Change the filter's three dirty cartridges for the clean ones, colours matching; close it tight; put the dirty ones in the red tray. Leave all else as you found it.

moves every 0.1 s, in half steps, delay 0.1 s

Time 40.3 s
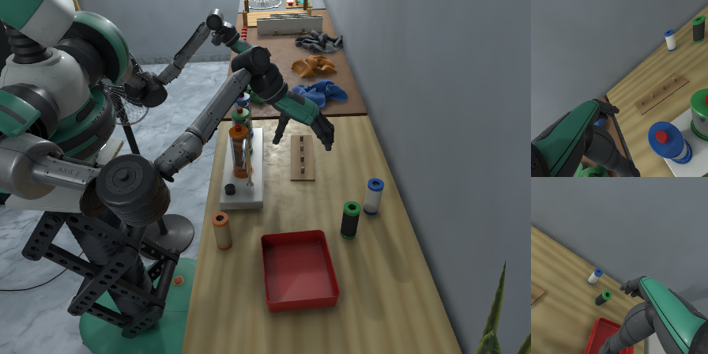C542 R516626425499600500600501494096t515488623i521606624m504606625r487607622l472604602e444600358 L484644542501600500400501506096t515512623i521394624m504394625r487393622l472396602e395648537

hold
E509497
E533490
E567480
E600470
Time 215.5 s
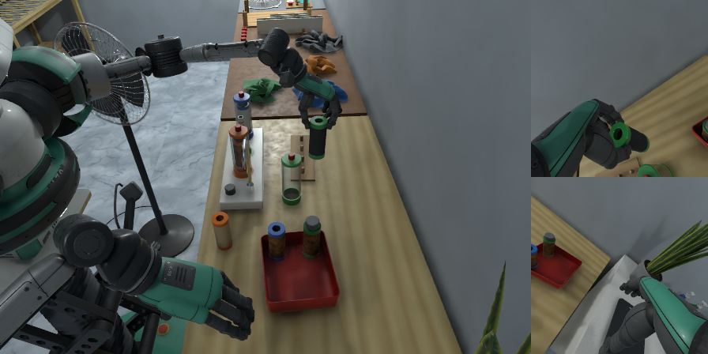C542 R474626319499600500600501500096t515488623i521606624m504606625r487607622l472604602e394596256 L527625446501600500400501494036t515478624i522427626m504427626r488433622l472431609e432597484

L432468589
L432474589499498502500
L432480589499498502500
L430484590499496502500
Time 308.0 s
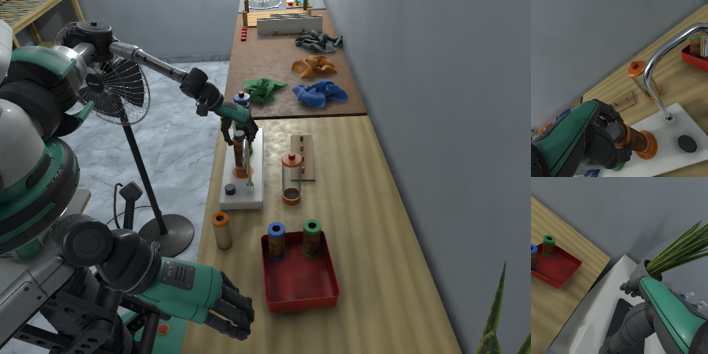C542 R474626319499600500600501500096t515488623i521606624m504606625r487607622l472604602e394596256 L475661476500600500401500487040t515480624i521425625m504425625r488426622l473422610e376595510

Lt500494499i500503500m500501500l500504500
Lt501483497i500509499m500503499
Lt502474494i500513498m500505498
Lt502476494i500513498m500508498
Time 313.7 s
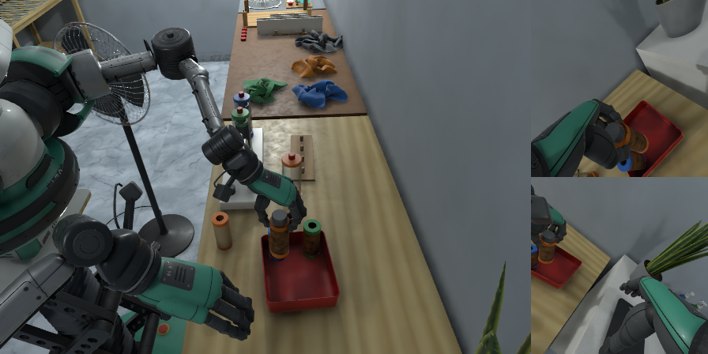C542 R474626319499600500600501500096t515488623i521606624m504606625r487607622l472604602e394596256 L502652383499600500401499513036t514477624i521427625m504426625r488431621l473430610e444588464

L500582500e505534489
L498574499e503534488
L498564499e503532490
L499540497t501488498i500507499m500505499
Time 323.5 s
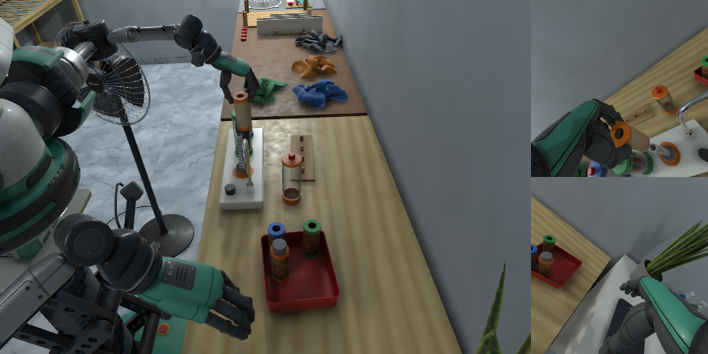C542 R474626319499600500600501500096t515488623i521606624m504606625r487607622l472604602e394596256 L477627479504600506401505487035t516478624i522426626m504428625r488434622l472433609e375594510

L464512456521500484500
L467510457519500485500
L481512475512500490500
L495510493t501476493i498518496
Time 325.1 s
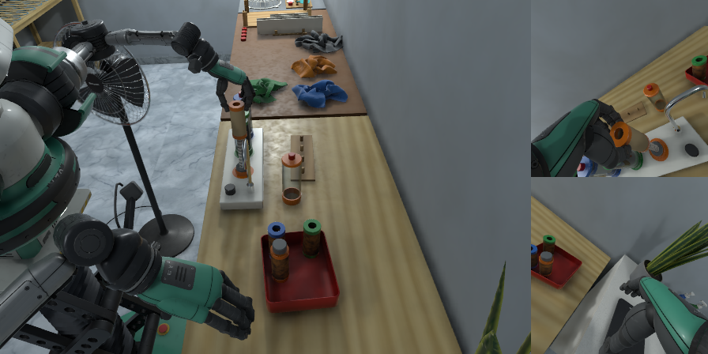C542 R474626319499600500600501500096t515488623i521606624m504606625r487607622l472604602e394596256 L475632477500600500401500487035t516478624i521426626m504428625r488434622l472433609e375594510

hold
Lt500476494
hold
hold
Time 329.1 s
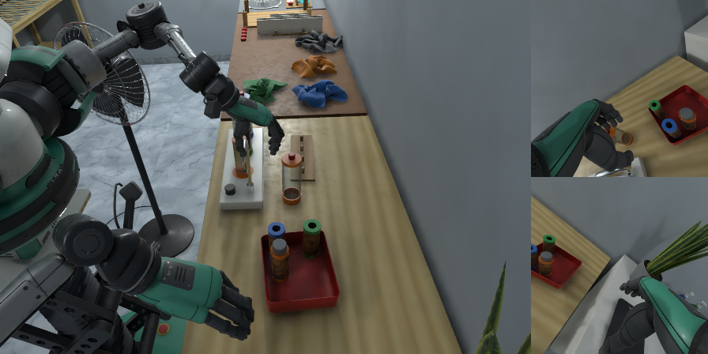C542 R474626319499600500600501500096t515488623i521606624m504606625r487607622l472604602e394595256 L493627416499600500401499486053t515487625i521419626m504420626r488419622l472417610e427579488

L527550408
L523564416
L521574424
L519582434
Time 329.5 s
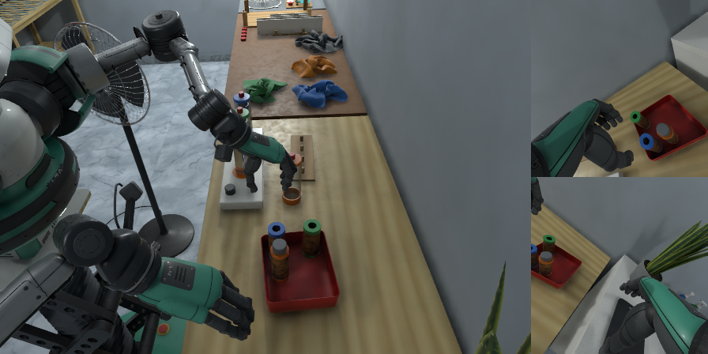C542 R474626319499600500600501500096t515488623i521606624m504606625r487607622l472604602e394595256 L498638396500600500401500487052t515487625i521419626m504420626r488419622l472417610e439581471

L515582445e527536444
L511576459e519528451
Re502506501 L508556475e511522468
L503524490e504514487
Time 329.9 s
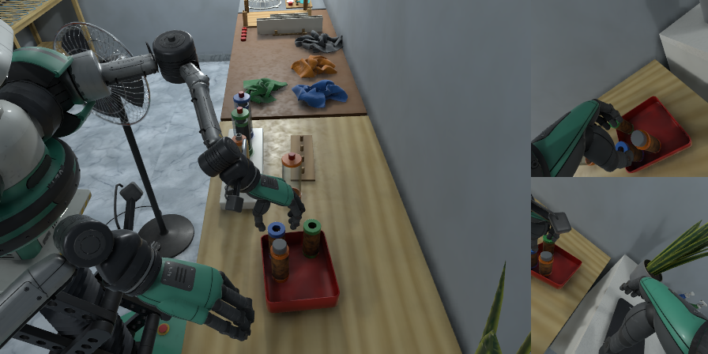C542 R474626319499600500600501500096t515488623i521606624m504606625r487607622l472604602e394595256 L502656383499600500401499487052t515487625i521419626m504420626r488419622l472417610e446589457

hold
L499498502
hold
L500510500
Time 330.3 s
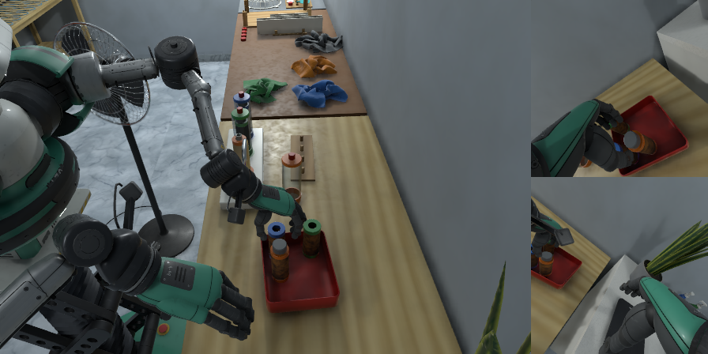C542 R474626319499600500600501500096t515488623i521606624m504606625r487607622l472604602e394596256 L502658383500600500401500487052t515487625i521419626m504420626r488419622l472417610e446590457

L499528502
L499540502t500495500i500505500m500505500r500505500l500504500
L501542503
L501534503i500505500m500505500r500505500
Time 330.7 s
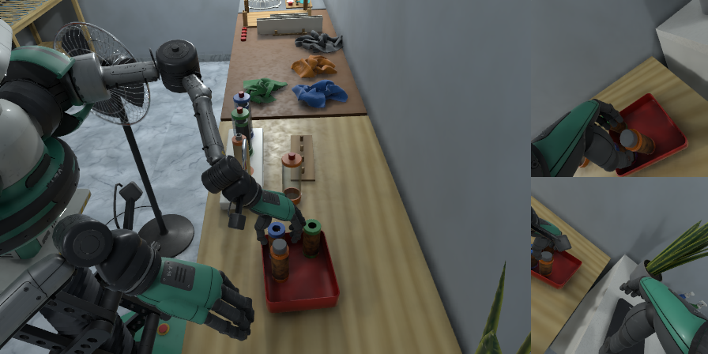C542 R474626319499600500600501500096t515488623i521606624m504606625r487607622l472604602e394596256 L502663383500600500401500487051t515486625i521420626m504421626r488420622l472418610e446593457

L499518502m500501500l500503500
Lt500494499i500504499m500502499
Lt500500499i500501500m500501500
Lt500496499i500504499m500502499r500507500l500507500
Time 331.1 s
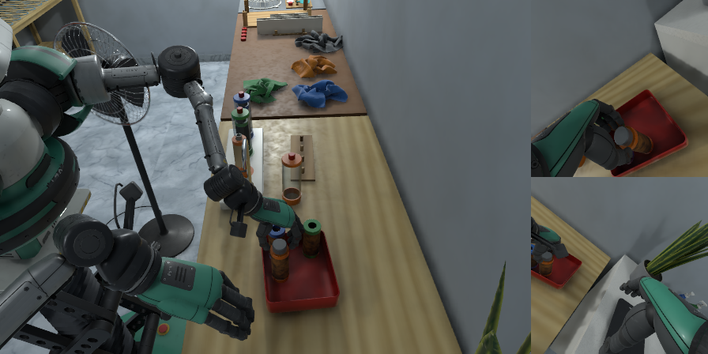C542 R474626319499600500600501500096t515488623i521606624m504606625r487607622l472604602e394596256 L502668383500600500401500487038t515480624i521427625m504426625r488425622l472423610e446595456

Lt500500501i500501500m500501500r500502500l500501500
Lt500494501i500505500m500506500r500505500l500504500
Lt500491501m500509501r500505500l500505500
Lt500495500i500504500m500504500l500505500
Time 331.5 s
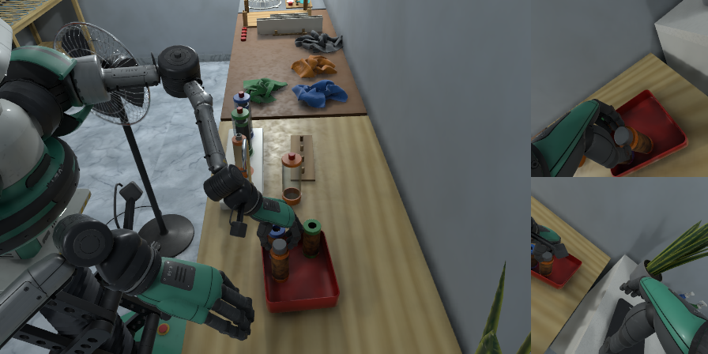C542 R474626319499600500600501500096t515488623i521606624m504606625r487607622l472604602e394596256 L502668383500600500401500487033t515477625i521430625m504430625r488429622l472427610e446595456

Lt500500499i499500500m500502500r500505500l501505500
Lt500495498i500503499m500501499r500504500l501504500
Lt501490498i500505499m500502499
hold
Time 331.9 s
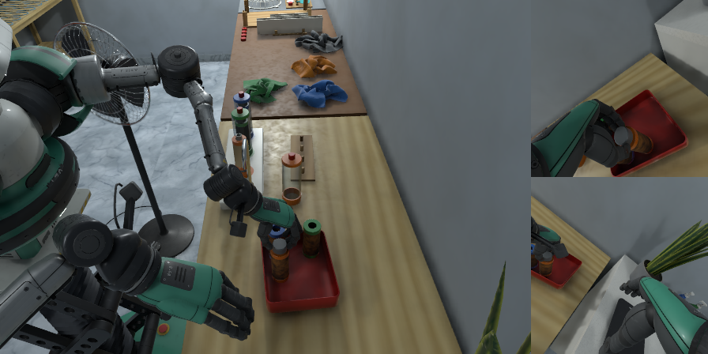C542 R474626319499600500600501500096t515488623i521606624m504606625r487607622l472604602e394596256 L502668383500600500401500487028t515474624i521431625m504432625r488436622l473434610e446595456

Lm500502499
Lm500503499
hold
hold
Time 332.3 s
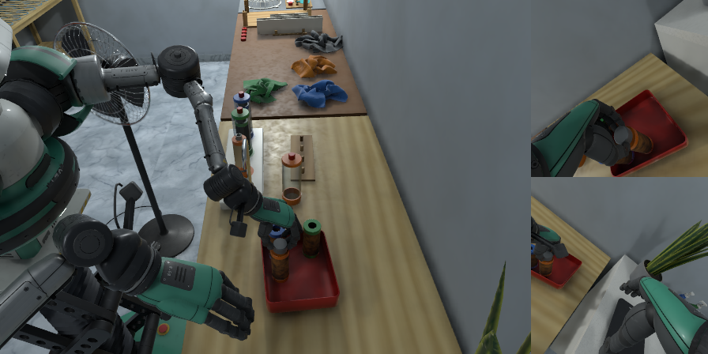C542 R474626319499600500600501500096t515488623i521606624m504606625r487607622l472604602e394596256 L502668383500600500401500487027t515473624i521431625m504432625r488437622l473435610e446595456

L497474507
L496446518e494466522
L492428539
L485426559
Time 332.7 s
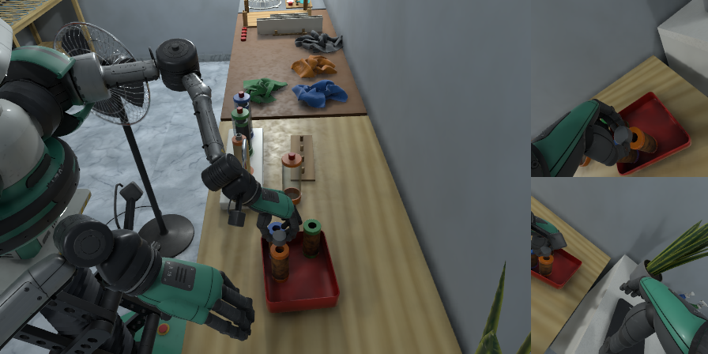C542 R474626319499600500600501500096t515488623i521606624m504606625r487607622l472604602e394596256 L502660386500600500401500487027t515473624i521431625m504432625r488437622l473435610e446592459

L480426573
L480428577
L480434582e454470571
L480436583e447472572
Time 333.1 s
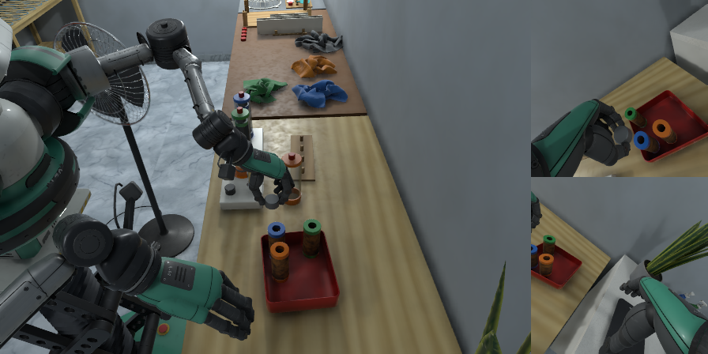C542 R474626319499600500600501500096t515488623i521606624m504606625r487607622l472604602e394596256 L498645401501600500401501487026t515473624i521431625m504433625r488437622l473435610e439585473

L479440585e441480567
L478442587e436486567
L478450591e431492564
L477454593501500503500
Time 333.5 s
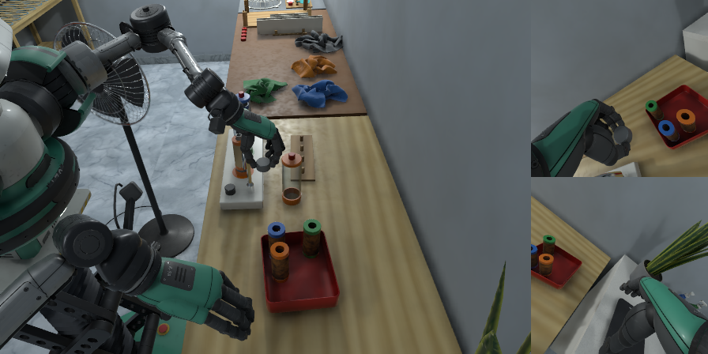C542 R474626319499600500600501500096t515488623i521606624m504606625r487607622l472604602e394596256 L493633419501600500401501487026t515473624i521431625m504433625r488437622l473435610e426580488

L476462595
L477466598
L475476601
L474486603
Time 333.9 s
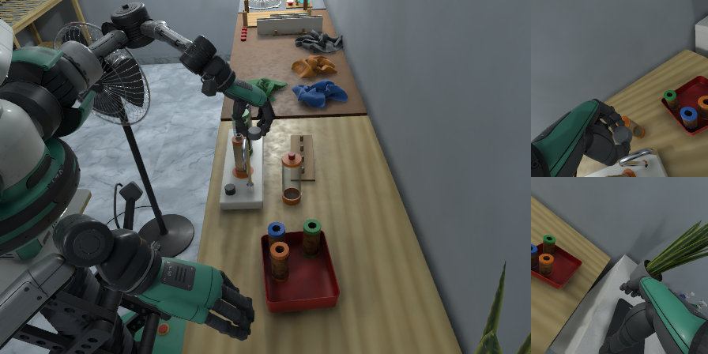C542 R474626319499600500600501500096t515488623i521606624m504606625r487607622l472604602e394596256 L488624443500600500401500487026t515473624i521431625m504433625r488437622l473435610e406583503

L475502601
L474518599
L476536595
L478550587
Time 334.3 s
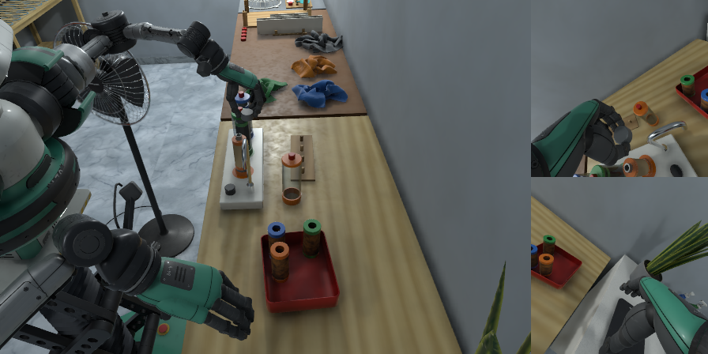C542 R474626319499600500600501500096t515488623i521606624m504606625r487607622l472604602e394596256 L483627461500600500401500487026t515473624i521431625m504433625r488437622l473435610e392589508

L481566575t500494499i499506499
L484576565
L487572549
L491560533500500500500
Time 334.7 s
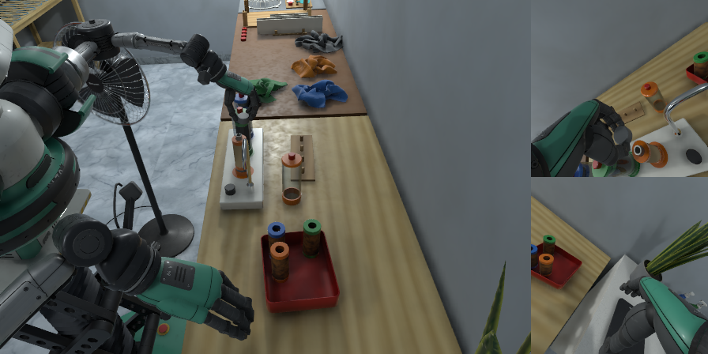C542 R474626319499600500600501500096t515488623i521606624m504606625r487607622l472604602e394596256 L479641477500600500401500487026t515473625i521431625m504433625r488437622l473435610e379594510

L496534518
L497512505
hold
hold
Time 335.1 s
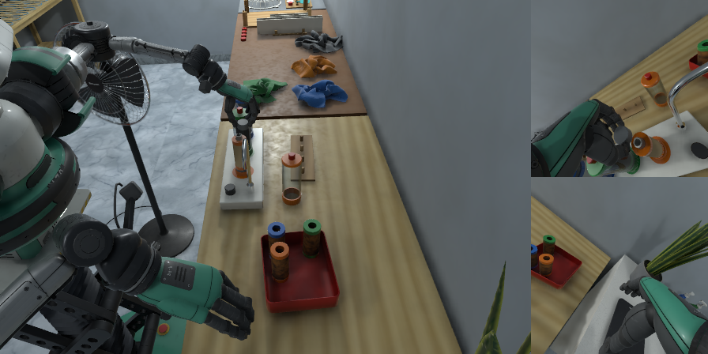C542 R474626319499600500600501500096t515488623i521606624m504606625r487607622l472604602e394596256 L478647480500600500401500487026t515474625i521431625m504433625r488437622l473435610e375595510

L489504486513500491500
L478508472527500482500
L473510465532500475500
L475508465529500476500
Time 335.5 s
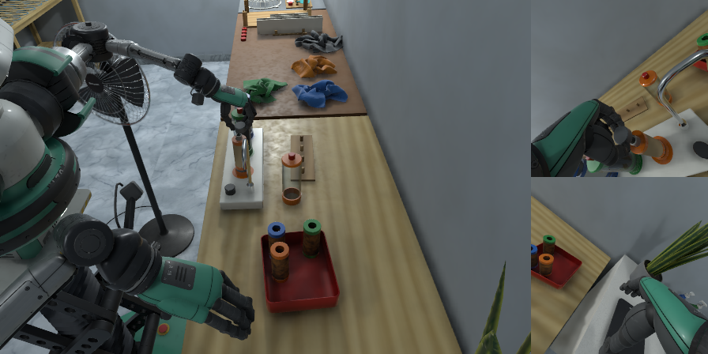C542 R474626319499600500600501500096t515488623i521606624m504606625r487607622l472604602e394596256 L476648477508599513401510487026t515474625i521431625m504433625r488437622l473435610e374595510

L485510477519500485500
L496512494
L505508504
L506504510
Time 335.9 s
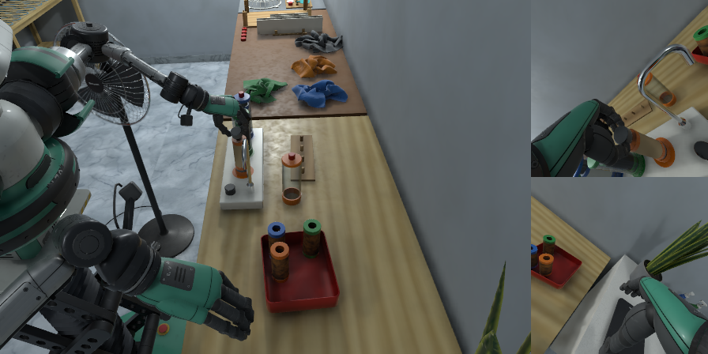C542 R474626319499600500600501500096t515488623i521606624m504606625r487607622l472604602e394596256 L473651474517596524403520489026t515474625i521432625m504433625r488437622l473435610e373596510

L506500510
L505500509499500502500
L505500507488500510500
L507500508476500517500
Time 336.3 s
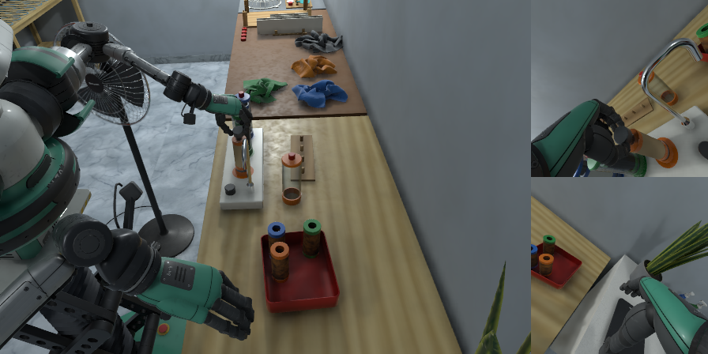C542 R474626319499600500600501500096t515488623i521606624m504606625r487607622l472604602e394596256 L474651476516596522402519489026t515474625i521432625m504433625r488437622l473435610e373596510

L507502508472500522500
L505502507473500520500
L503502504480500513500
L500504500490500506500
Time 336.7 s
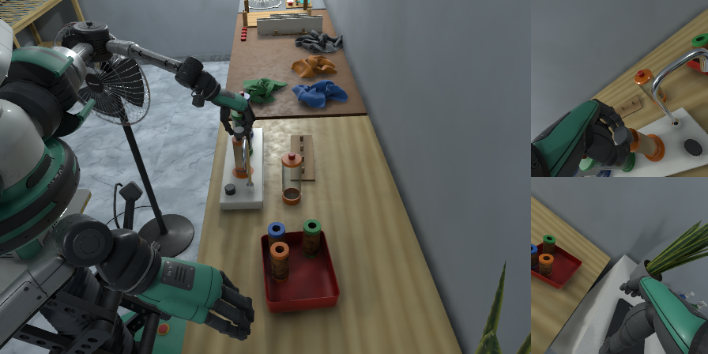C542 R474626319499600500600501500096t515488623i521606624m504606625r487607622l472604602e394596256 L475651476502600503401502487026t515474625i521432625m504433625r488437622l473435610e374595510

L498506499496500503500
L498508499
hold
hold
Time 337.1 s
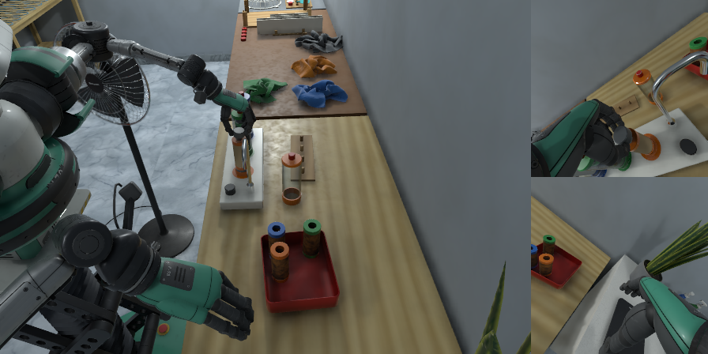C542 R473626319499600500600501500096t515488623i521606624m504606625r487607622l472604602e394596256 L475652476500600500401500487026t514474625i521432625m504433625r488437622l473435610e374595510

hold
L498486499
L501470503
L512472517500500500500
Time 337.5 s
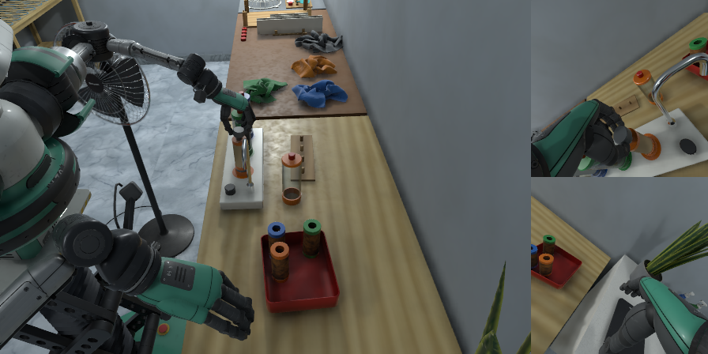C542 R474626319499600500600501500096t515488623i521606624m504606625r487607622l472604602e394596256 L475650476500600500401500487026t514474625i521432625m504433625r488437622l473435610e374595510

L522484528
L518494522
hold
Lt500492498m500501500
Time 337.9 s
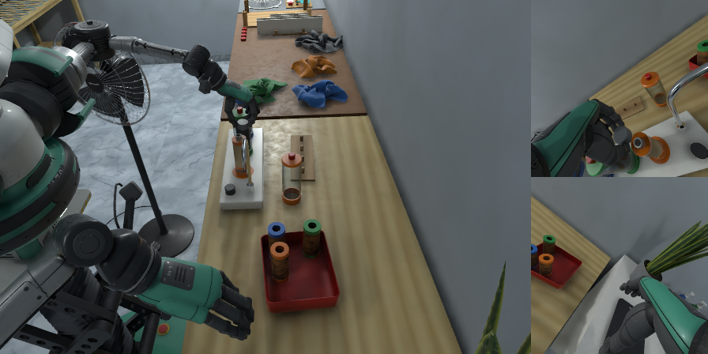C542 R474626319499600500600501500096t515488623i521606624m504606625r487607622l472604602e394596256 L478647480500600500401500487026t514474625i521432625m504433625r488437622l473435610e376595510

hold
L497500496503500499500
L487504485513500491500
L477508473525500481500
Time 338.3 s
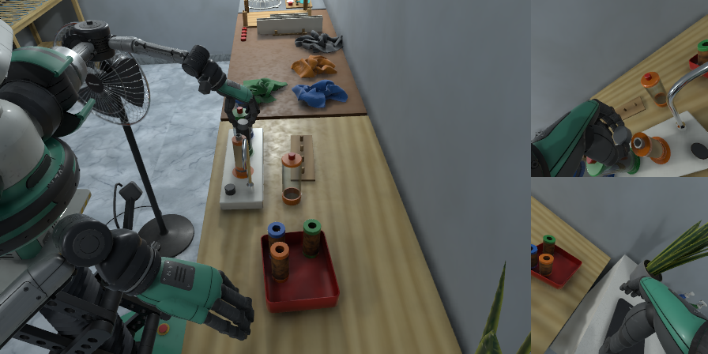C542 R474626319499600500600501500096t515488623i521606624m504606625r487607622l472604602e394596256 L478647480501600502401501487026t514473624i521431625m504433625r488437622l473435610e375595510

L472510466531500477500
L473510465531500477500
L485510477519500485500
L496512494t502493499
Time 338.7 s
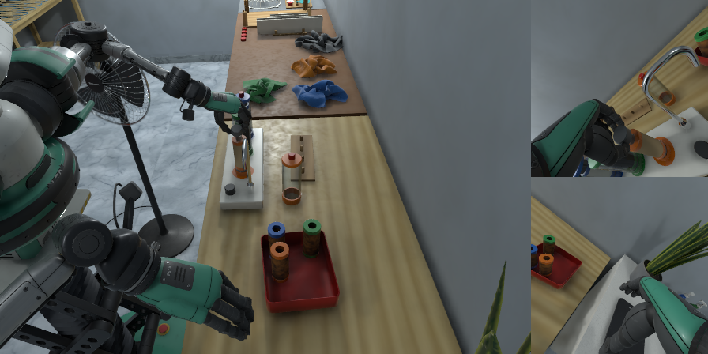C542 R473626319499600500600501500096t515488623i521606624m504606625r487607622l472604602e394596256 L473649474516596523402519489026t514473624i521431625m504433625r488437622l473435610e373595510

L504508506
L506504510
L505500507
L505500507499502502500
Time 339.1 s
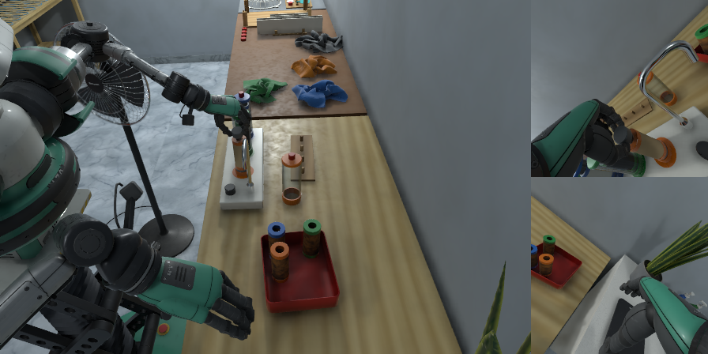C542 R474626319499600500600501500096t515488623i521606624m504606625r487607622l472604602e394596256 L474651475517596523403520489026t515474625i521431625m504433625r488437622l473435610e373595510

L505500507488500510500
L506500510476500517500
L507500508472500522500
L504502506473500520500
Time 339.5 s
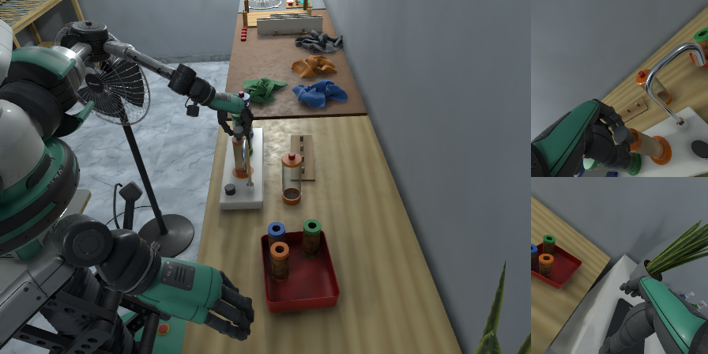C542 R474626319499600500600501500096t515488623i521606624m504606625r487607622l472604602e394596256 L475651476509599512401510487026t515474625i521431625m504433625r488437622l473435610e373595510

L501502503480500513500
L500504500490500506500
L500504500496500503500
L498504499
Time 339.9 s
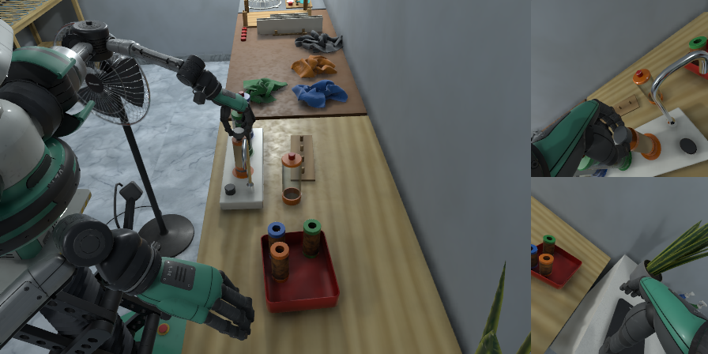C542 R474626319499600500600501500096t515488623i521606624m504606625r487607622l472604602e394596256 L475652476500600500401500487026t515474625i521431625m504433625r488437622l473435610e374595510

L498504499
hold
hold
hold
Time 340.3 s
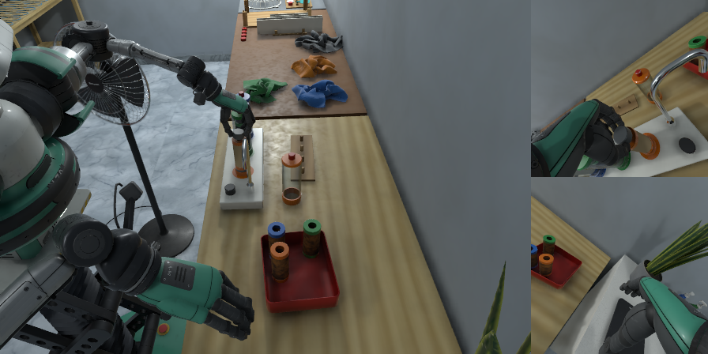C542 R474626319499600500600501500096t515488623i521606624m504606625r487607622l472604602e394596256 L475653476500600500401500487026t515474625i521431625m504433625r488437622l473435610e374595510

L500506500
L500510500t500494499i500504499
L500508500500498500500t500498500i500501500m500501500
Lt500501500i500499500m500499500r500499500l500499500
Lt500501500i500499500m500498500r500498500l500498500
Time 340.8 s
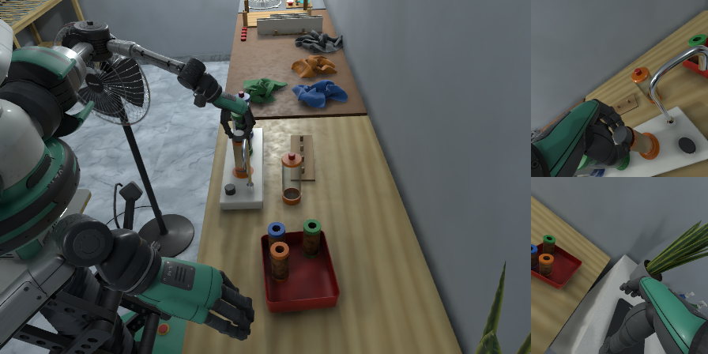C542 R474626319499600500600501500096t515488623i521606624m504606625r487607622l472604602e394596256 L475654476500600500401500486027t515474625i521431625m504433625r488437622l473435610e374595510

Lt500502500i500498500m500497500r500497500l500497500
Lt500502500i500497500m500497500r500497500l500497500
Lt500506500i500494500m500495500r500493500l500493500
Lt501509500i500492500m500492500r500487500l500487500
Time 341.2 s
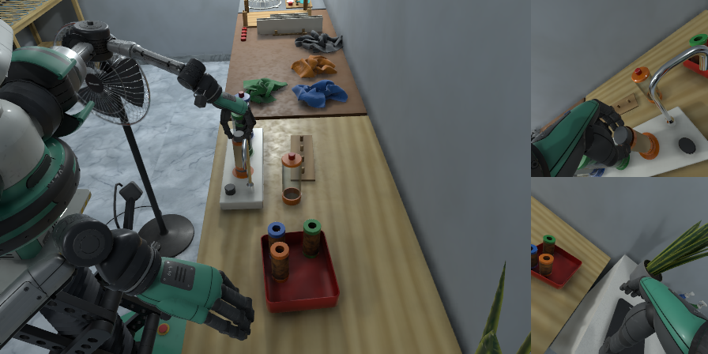C542 R474626319499600500600501500096t515488623i521606624m504606625r487607622l472604602e394596256 L475654476500600500401500486031t514476625i521429626m504430625r488434622l473432610e375595510

Li500495500r500489500
Ll500494499
hold
L500492500t500501500i500499500m500499500r500498500l500498500
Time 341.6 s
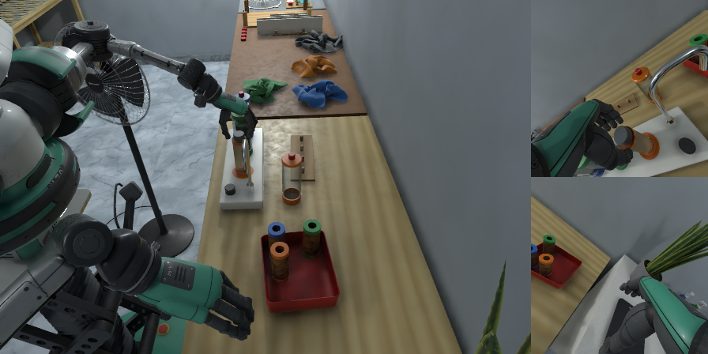C542 R474626319499600500600501500096t515488623i521606624m504606625r487607622l472604602e394596256 L475654476500600500401500486047t515484625i521422626m504422625r488422622l473420610e375595510

L504470500500496500500t500507500i500493500m500493500r500493500l500494500
L520452496500492500500t500512500i500488500m500488500r500488500l500489499
L551452491500480500500t500513500i500487500m501487500r500488500l500489498
L578462482500470500500
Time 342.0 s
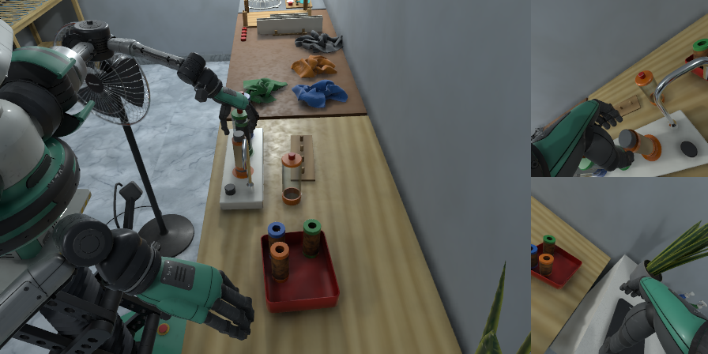C542 R473626319499600500600501500096t515488623i521606624m504606625r487607622l472604602e394596256 L476649476500600500401500483059t515490625i521416626m503416625r487415622l473414609e376594510

L592476471500464500500
L594488461502462501500m500499500e627480468
L591498455502462501500
L586504451503464499500
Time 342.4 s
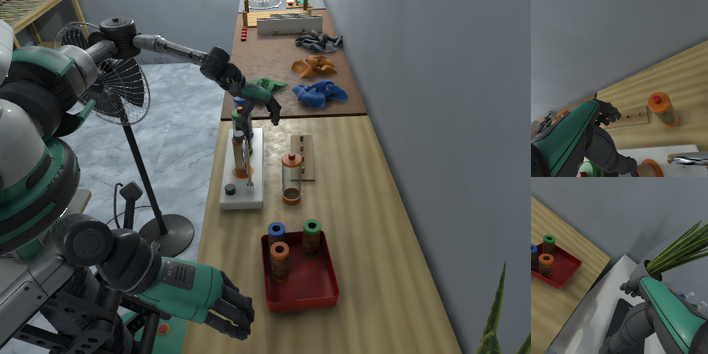C542 R474626319499600500600501500096t515488623i521606624m504606625r487607622l472604602e394596256 L494643470499600499408499460076t515499625i521408626m504408625r487408622l473406607e399592507

L579518443501464498500
L567524439501466498500
L541532442501470498500
L518530453501476498500e549504455
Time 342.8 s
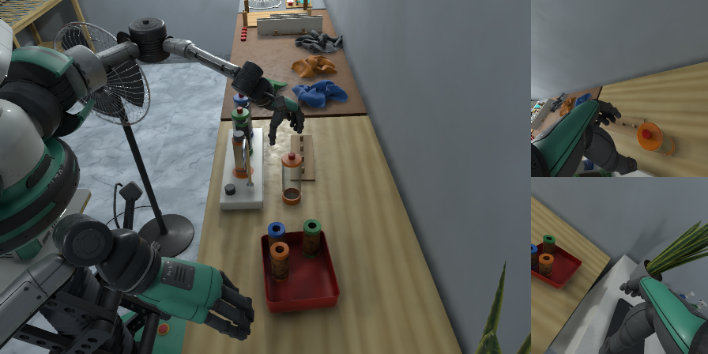C542 R474626319499600500600501500096t515488623i521606624m504606625r487607622l472604602e394596256 L511646459499600500422499437076t515499625i521408626m504408625r487408622l473406607e422591493

L503518475
hold
hold
hold
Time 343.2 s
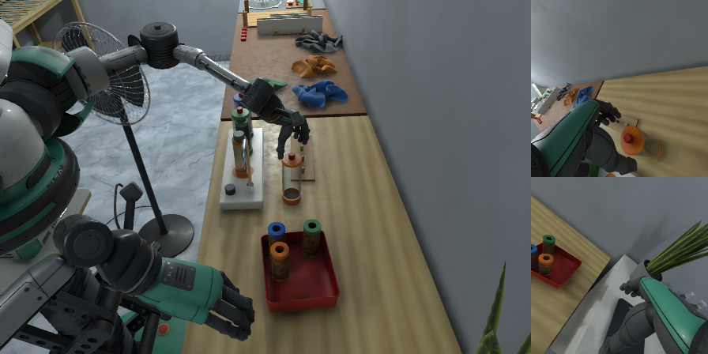C542 R474626319499600500600501500096t515488623i521606624m504606625r487607622l472604602e394596256 L513650452500600500429500429076t515499625i521408626m504408625r487408622l473406607e429591487

hold
L501518498
L501538498
L501550498
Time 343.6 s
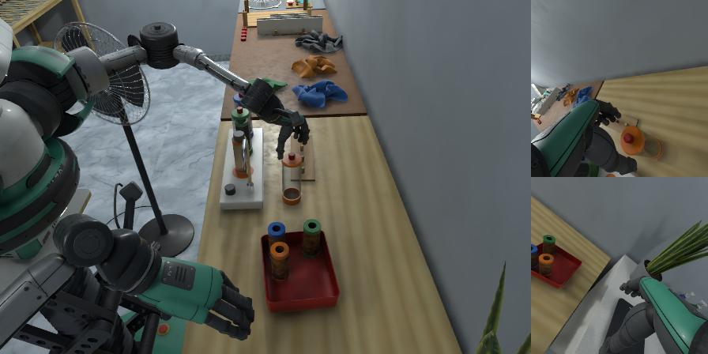C542 R474626319499600500600501500096t515488623i521606624m504606625r487607622l472604602e394596256 L513652452500600500429500429076t515499625i521408626m504408625r487408622l473406607e429592487

L500550500i500501500m500503500r500502500l500505502
L500548500t500498500i500504500m500505500r500504500
L501540498r500504500
L500524500i500504500m500504500r500504500
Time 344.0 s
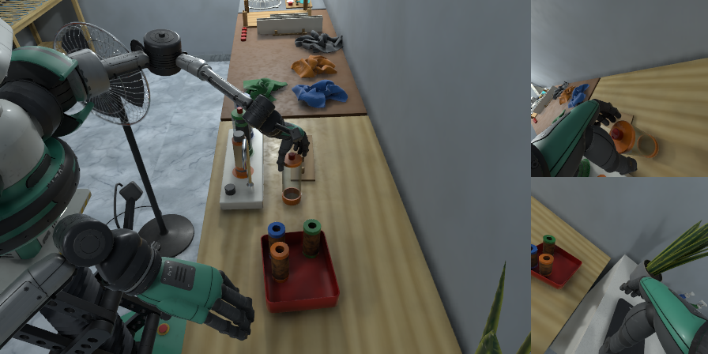C542 R474626319499600500600501500096t515488623i521606624m504606625r487607622l472604602e394596256 L514662452500600500429500429074t515499625i521409626m504410625r487409622l472410609e430596486

Lt500498500i500503500
hold
Lt500495500i500504500m500503500r500503500l500503500
Lt500491500i500509500m500508500r500509500l500508500
